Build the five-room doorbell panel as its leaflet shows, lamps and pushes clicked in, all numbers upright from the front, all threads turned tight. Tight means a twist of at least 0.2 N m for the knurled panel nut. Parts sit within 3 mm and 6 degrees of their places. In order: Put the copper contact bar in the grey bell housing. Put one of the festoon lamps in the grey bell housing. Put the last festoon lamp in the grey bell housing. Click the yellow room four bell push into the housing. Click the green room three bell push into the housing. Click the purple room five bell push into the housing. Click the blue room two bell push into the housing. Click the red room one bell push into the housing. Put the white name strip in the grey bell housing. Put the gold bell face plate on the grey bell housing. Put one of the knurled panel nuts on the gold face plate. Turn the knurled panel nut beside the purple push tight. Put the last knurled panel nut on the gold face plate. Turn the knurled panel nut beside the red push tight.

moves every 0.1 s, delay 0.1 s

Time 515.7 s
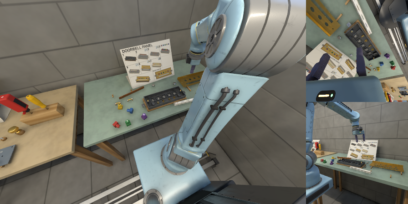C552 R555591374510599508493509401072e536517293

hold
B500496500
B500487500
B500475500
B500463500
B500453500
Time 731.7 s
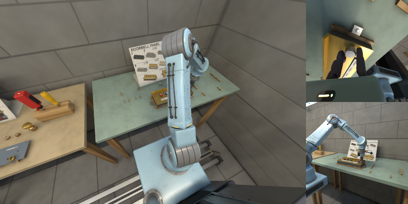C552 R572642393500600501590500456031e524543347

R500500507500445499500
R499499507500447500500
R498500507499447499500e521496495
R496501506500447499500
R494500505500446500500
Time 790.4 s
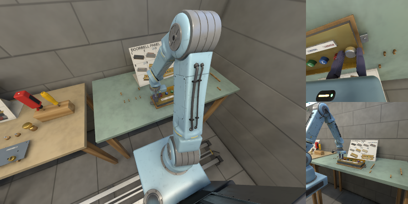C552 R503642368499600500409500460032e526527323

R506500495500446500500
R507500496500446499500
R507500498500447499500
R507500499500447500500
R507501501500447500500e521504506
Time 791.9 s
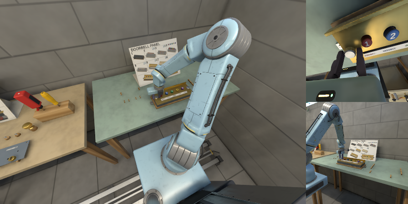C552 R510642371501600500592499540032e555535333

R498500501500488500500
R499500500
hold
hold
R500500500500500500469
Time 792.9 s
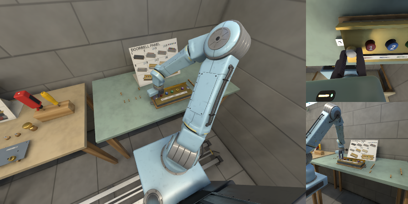C552 R509642371500600500584499554024e556536333

R501500500500505500500
R501500499499515500500
R501500497499527501500
R501500496500541501500
R501500495500551501500
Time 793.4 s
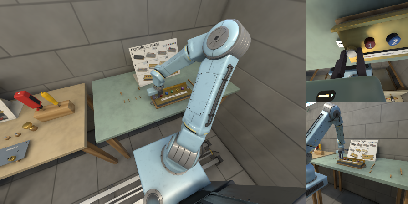C552 R509642370500600500594500535024e554534332

R500500495500554501500
R499500495500554500500
R498500496500553500500
R497500496500553501500
R496500497501553500500
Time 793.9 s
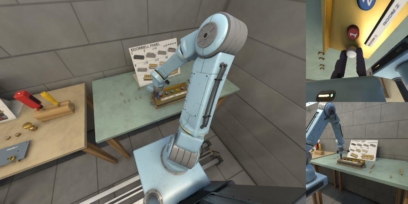C552 R509642367500600499579500439024e544530327

R496500498501554500500
R496500499500553501500
R496500500500554501500
R496500501500553500500e486498497
R496500502500553500500e486498498
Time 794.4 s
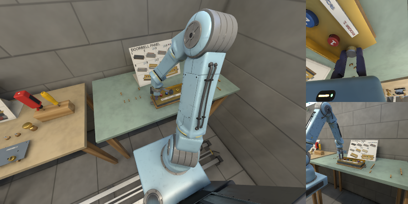C552 R506643366499600500489500401024e534527324

R496500503500554500500e484499498
R497500504500554500500e484500498
R498500504500554500500
R499500505500554500500
R500500505499554500500
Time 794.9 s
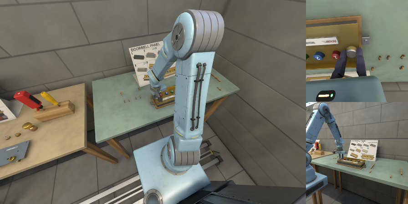C552 R504643368500600501409500458024e526527323

R501500505499554500500
R502500505500553501500
R503500504500553501500
R504500504500553501500
R504500503500553501500
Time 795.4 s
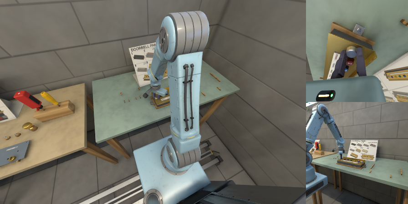C552 R504643371501600500418500557024e518527322

R505500502500553501500
R505500501500554501500
R505500500500554501500
R505500499500554501500
R505500498500553501500
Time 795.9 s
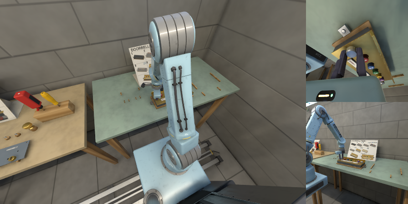C552 R507643372501600499506500600024e511528321

R504500498500553501500e491501496
R504500497500553501500e491501496
R503500496500554501500e487501495
R502500496500553501500e485502495
R501500496500549501500e485503495
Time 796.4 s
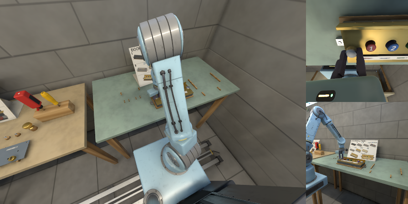C552 R509643371500600499589500546024e504529319

R500500497500539501500
R500500498500526501500
R500500500500512501500
hold
hold
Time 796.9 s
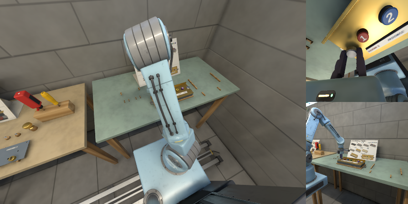C552 R510643369500600500599500486024e498530316

R500500500500500500500
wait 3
R500500500500499500510
R500500500500499500508
R500500500500500500500
hold
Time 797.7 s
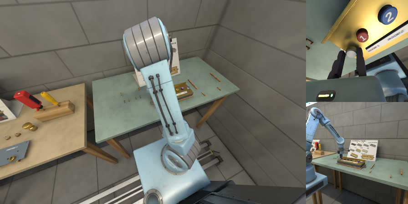C552 R510643369500600500599500486032e497530316

R500500501500497500500
R502500502500487500500
R503500503500474500500
R502500504500460500500
R499500506500450500500
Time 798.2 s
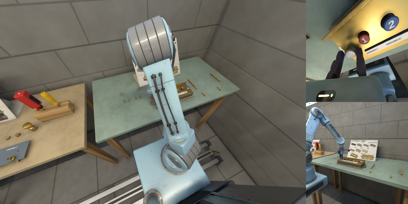C552 R510643369500600500600500506032e500530317

R497500507500446499500
R495500506500446499500
R494500505500445500500
R494500504500445500500
R493500502500445500500
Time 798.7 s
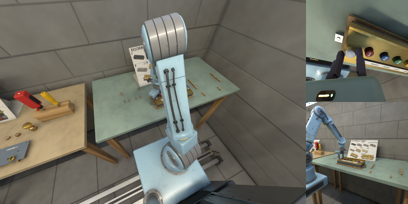C552 R508643372501600500547500588032e508529320

R492499500500445500500
R493499499500445500500
R493500498501446499500
R494501496501445499500e515498502
R495500494500445500500
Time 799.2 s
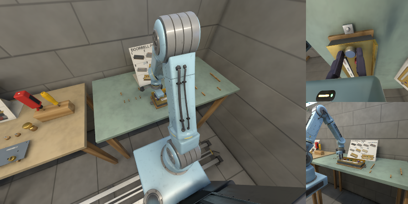C552 R505643373500600501447499585032e515528322

R497500494500446500500
R497500493500446499500
R498500492500445499500
R500500493500445500500
R502500493500446500500
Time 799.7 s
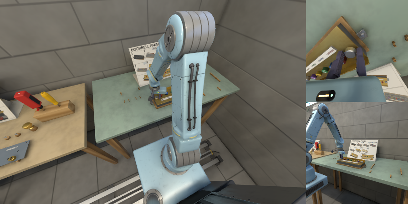C552 R503643369500600501400500494032e523527323

R504500493500445499500
R505500494500445499500
R506500496500446500500
R507500497500445500500
R508500498500445500500
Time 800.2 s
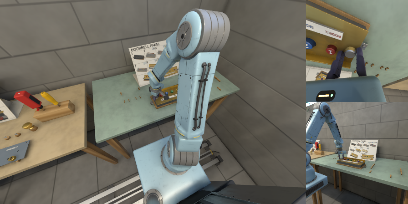C552 R505643366499600500455500411032e531527323

R507501500500445500500
R507501501500445500500e522505506
R507500503500446500500
R506500504500448500500
R503500505500459500500
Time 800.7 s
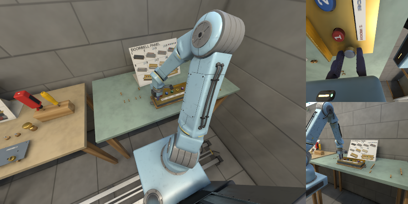C552 R509643366500600499556500417032e542528326

R501500505500471500500
R500500502500485500500
hold
R500500500
hold
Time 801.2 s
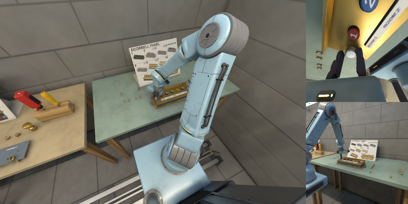C552 R509643368500600499588500452032e546530328

R500500500500500500468
hold
hold
hold
hold
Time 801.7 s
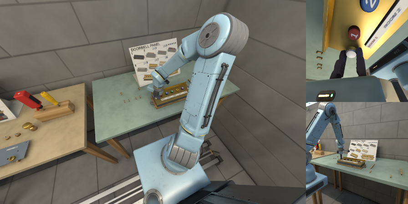C552 R509643368500600500588500452025e546530328

hold
R501500499500503500500
R500500499500513500500
R498500498500525500500
R497500498500539500500
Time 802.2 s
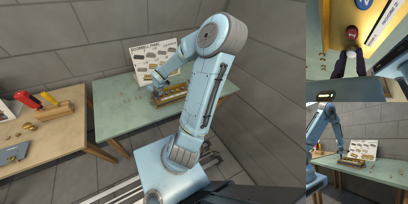C552 R509643367500600499580500441025e545530328

R496500497500550500500
R495500498500552500500
R495500499500553500500
R494500500500554500500
R494499501500554500500
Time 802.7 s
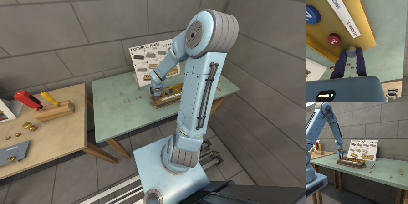C552 R506643366500600500498500400025e536528325

R495499502500554501500
R495499503500553501500
R496499504500554500500
R497499505500554500500
R498499505500554501500
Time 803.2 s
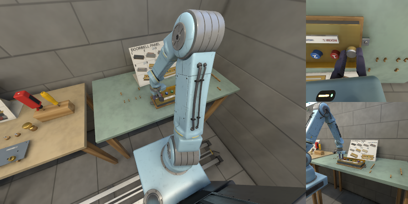C552 R504643368500600500413500450025e527527323

R499499505500554501500
R500499505499554501500
R501499505499553501500
R502499504500554501500
R503499504500554501500
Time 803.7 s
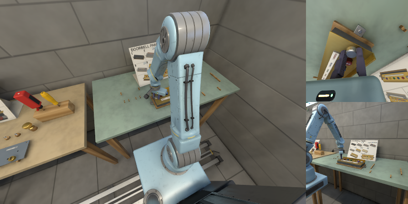C552 R504643371500600500412500548025e519527322

R504499503500554501500e492500499
R504499502500550501500
R504499501500541501500
R502499500500530501500
R501499500500520501500
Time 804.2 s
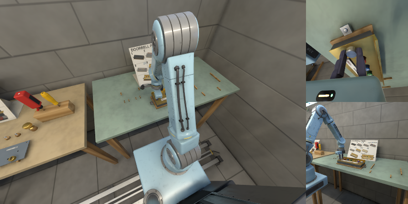C552 R506643372501600500483500599025e513528322

R501499499500513501500
R500499499500509500500
R500499499500509500500
R500499499500509500500
R500499499500509500500
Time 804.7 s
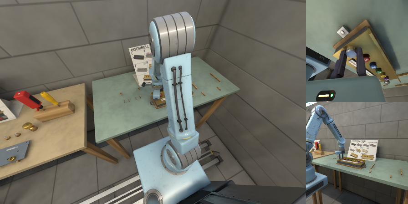C552 R507643372501600500507500600025e511528321

R500499499500509500500
R500499499500509500500
R500499499500507500500
R500499499500504501500
R499499499500503501500
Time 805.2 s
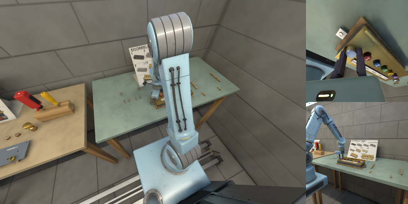C552 R507643372501600500522500598025e510528321

R499499499500503500500
R499499499500503500500
R500499499500504500500
R500499499500504500500
R500499499500503500500
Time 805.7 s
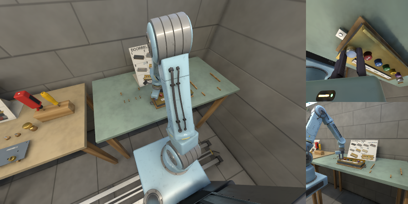C552 R507643372501600500528500596025e510528321

R499499499500503500500
R500499499500504500500
R500499499500504500500
R500499499500504500500
R500499499500504500500
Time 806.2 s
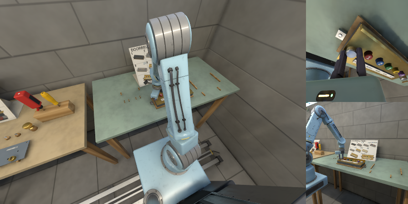C552 R508643372501600500533500594025e509528321

R500499499500503500500
R500499499500503500500
R500499499500504500500
R500499499500504500500
R500499499500504500500
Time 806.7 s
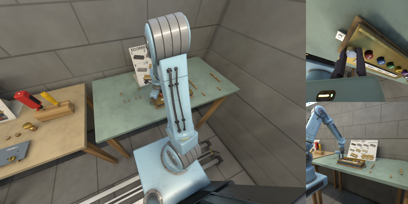C552 R508643372501600500539499592025e509528320

R501499499500506501500
R501499499500509501500
R501499499500510500500
R501499499500510500500
R501499498500510500500
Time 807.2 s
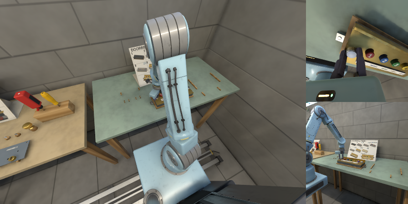C552 R508643372500600500551499586025e508528320

R501499498500510500500
R501499499499507500500
R500499499499505500500
R500499499500504500500
R500499499500504500500
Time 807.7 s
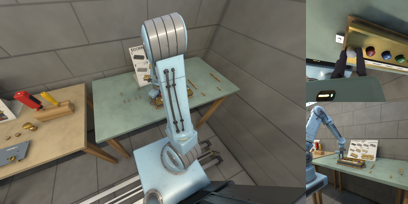C552 R508643372501600500561499579024e507528320

R500499499500504500500
R500499499500504500500
R500499499500504500500
R500499499500504500500
R500499499500504500500
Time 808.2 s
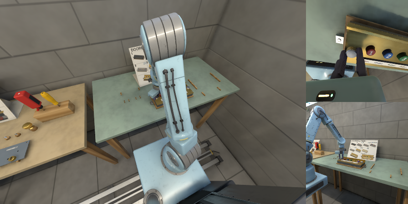C552 R508643372501600501566499575024e506528319

R500499499500504500500
R500499499499504501500
R500499499499505501500
R500499499500507500500
R500499499500509500500
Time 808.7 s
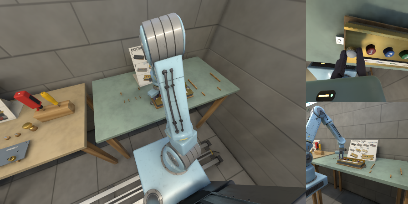C552 R509643371501600500571499570024e506529319

R500500500500500500500
hold
hold
hold
hold
R500500500500499500510
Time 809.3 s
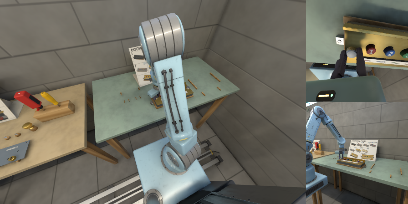C552 R509643371501600500572499569024e506529319

R500500500500499500507
hold
hold
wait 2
R500499500
R501497500
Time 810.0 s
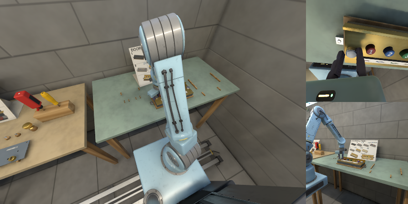C552 R509643372501600500572499570031e506529319

R501493500
R501488500
R501482499
R502476496
R503472493
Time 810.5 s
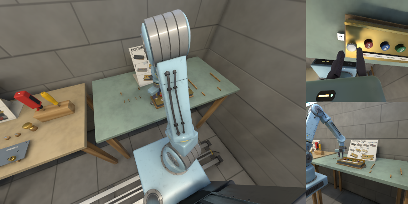C552 R509636371501600500572499570031e508527316

R504469490
R505466489
R504472491
R502482495
R501491498
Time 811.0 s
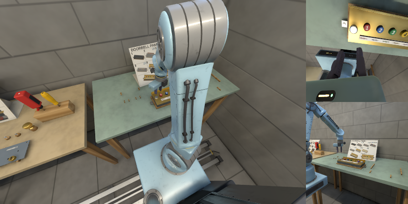C552 R511620366501600501572499570031e517520301

R500497499
hold
hold
hold
hold
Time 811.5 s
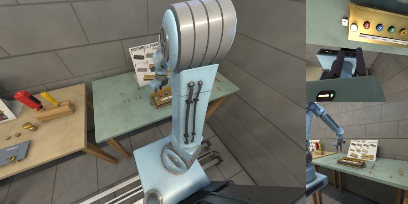C552 R511619366501600500572499570031e518519300

hold
hold
hold
hold
hold
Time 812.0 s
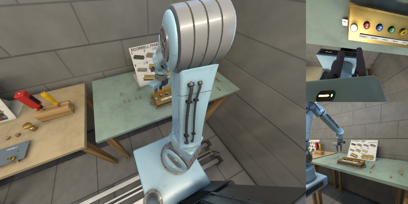C552 R511619366501600500572499570031e518519300

done
